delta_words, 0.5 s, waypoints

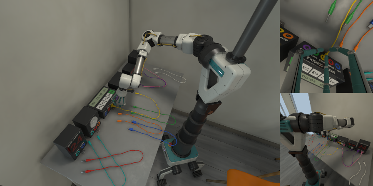R -137 961 776, -23 97 8, -30 1 -95, 24, tips 0 -18 200, 16 9 200, -16 10 200. Base. Camera 1029, 3 73 68, 100 -4 0

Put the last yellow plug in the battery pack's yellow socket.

R right 122 up 8 away 128 tipnear 6 ccw 7 tipleft 1 close 1i500500501m500500500 B500500500
